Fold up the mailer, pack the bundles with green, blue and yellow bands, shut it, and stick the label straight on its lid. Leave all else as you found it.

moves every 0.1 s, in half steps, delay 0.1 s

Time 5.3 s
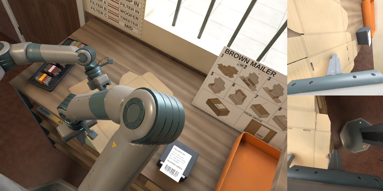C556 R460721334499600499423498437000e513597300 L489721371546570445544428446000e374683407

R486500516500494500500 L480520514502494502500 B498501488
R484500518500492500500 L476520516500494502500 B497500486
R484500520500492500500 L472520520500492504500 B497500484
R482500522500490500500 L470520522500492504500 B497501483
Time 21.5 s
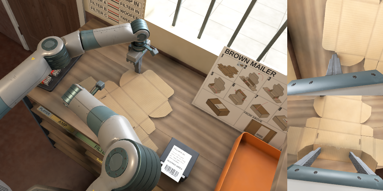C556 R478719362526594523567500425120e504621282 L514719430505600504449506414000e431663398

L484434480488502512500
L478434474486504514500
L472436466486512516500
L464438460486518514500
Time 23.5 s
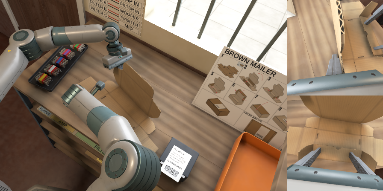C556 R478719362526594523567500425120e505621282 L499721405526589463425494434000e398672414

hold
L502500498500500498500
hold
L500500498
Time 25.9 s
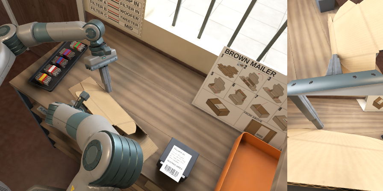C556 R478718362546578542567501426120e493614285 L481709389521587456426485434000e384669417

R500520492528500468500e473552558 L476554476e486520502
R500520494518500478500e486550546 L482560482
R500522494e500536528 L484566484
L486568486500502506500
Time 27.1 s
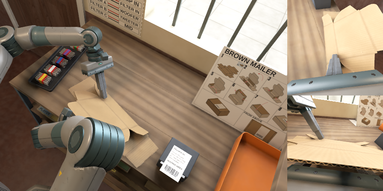C556 R477718361562554556567501426120e486620294 L477714385519585451427479435000e381672418

hold
hold
L492558492
hold
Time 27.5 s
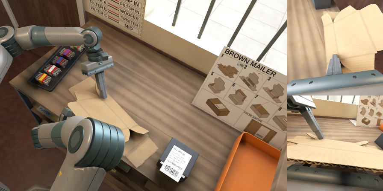C556 R477718361562554556567501426120e486620294 L477715385519585451427478435000e381672418

hold
L494558492
hold
hold
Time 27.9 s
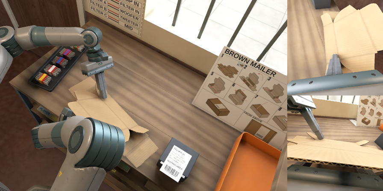C556 R477718361562554556567501426120e486620294 L476715385518585451427478435000e381672418

hold
hold
hold
L494556494
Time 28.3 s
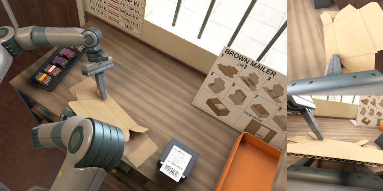C556 R477718361562554556567501426120e486620294 L476715385518585451427478435000e381672418

L496558494
hold
hold
hold
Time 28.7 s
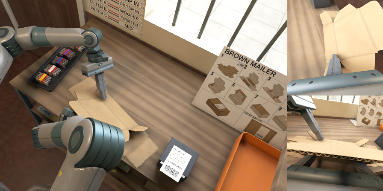C556 R477718361562554556567501426120e486620294 L476716385518585451427478435000e381672418

hold
hold
hold
hold
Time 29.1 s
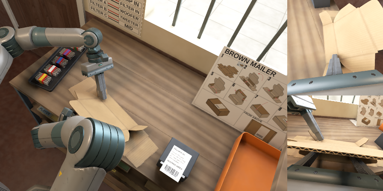C556 R477718361562554556567501426120e486620294 L476716384517585451427477435000e381672418

hold
hold
L502524502
R502524496492500506500 L510496508
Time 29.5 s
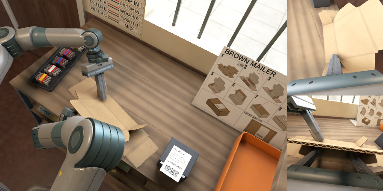C556 R477718361562554556567501426120e486620294 L476716384517585451427477435000e381673418

R502524496486500512500 L522474518
R504524496480500520500 L534456530
R504526496474500526500 L548450540
R504526496472500528500 L554456547e558468487
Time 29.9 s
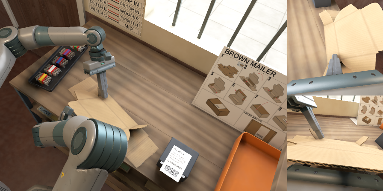C556 R477718361560558555567500426120e488619292 L478714386515586451428476435000e385671417

R504526496472500528500 L560474551e566478485
R504524496474500526500 L561494555498496500500
R502512498476500524500 L554508551480478504500
R502500496478500524500 L546518546460456510500
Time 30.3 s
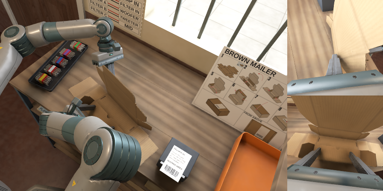C556 R478718361551572547567500426120e495618287 L487709394515586451428476435000e394667415

R500494494474500526500 L538520542448438518500
R496486490470500530500 L534520540444426525500
R482474480472500528500e532512484 L530514536450418530500e488530504
R468462466476500526500e522494476 L528512532458414534500e476516506
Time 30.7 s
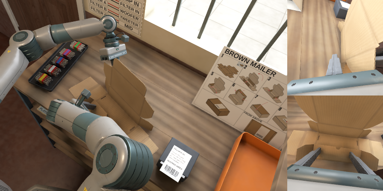C556 R478717361541584536567500426121e501619283 L494712401524575438449455426000e398673415

R452456454480500522500e510484478 L526510532464412540500
R443454447486500516490e500476478 L522510530470416540500
R448442454506500494500e466446478 L518506522478438532500
R460430466526500474500e430422479
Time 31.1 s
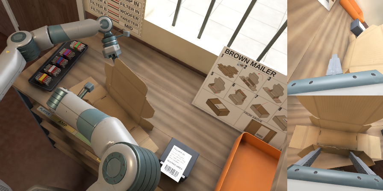C556 R472711356529592526567500426119e503616278 L498713407538568437496434425000e394675416

R474438480530500470500 L504502502
R486460488520500478500
L500500498500498500500
hold
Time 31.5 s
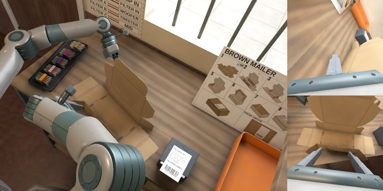C556 R467702352540584536567500426110e494606275 L499714408542568440513430430000e392674416

hold
R498500496
hold
hold
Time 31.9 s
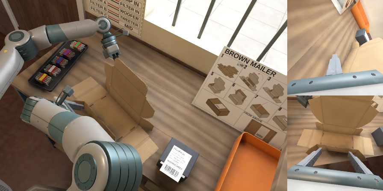C556 R467702352542583537567500425110e493605275 L499714409542568440513430430000e392674416

hold
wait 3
L498498494
R500500496
hold
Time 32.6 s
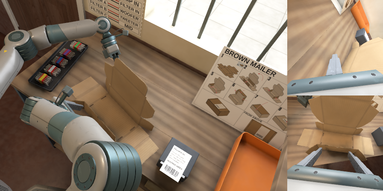C556 R467702352542583537567500426110e493605275 L499714408542568440513430430000e392674416

hold
hold
R532500510500500500483 L494500492494488506500
R564504521500500500471 L486504486488476512500
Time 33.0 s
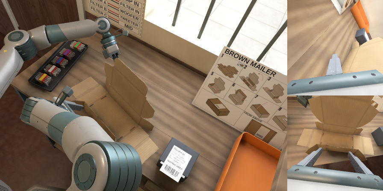C556 R467702352542583537567500426110e493605275 L499714408543568440513430430000e392674416

R590512529 L480508482484466518500
R598522529 L478512480482462520500
R592542523e556544495 L478512480482460520500
R582560515e550548504 L478510480482462520500
